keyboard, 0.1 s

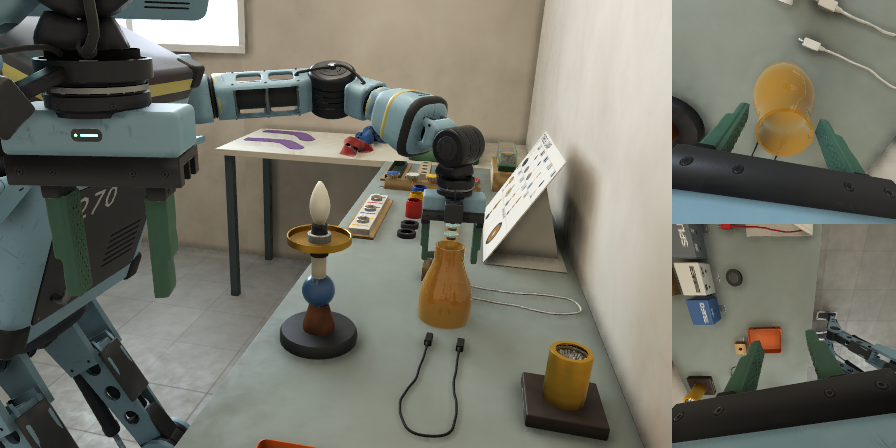R -151 170 361, 0 100 0, -100 0 1, 51. L 223 398 967, 1 100 0, 98 -1 -18, 80. Base. Camera 529, 1 33 94, 100 -2 0

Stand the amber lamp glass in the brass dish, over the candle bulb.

-
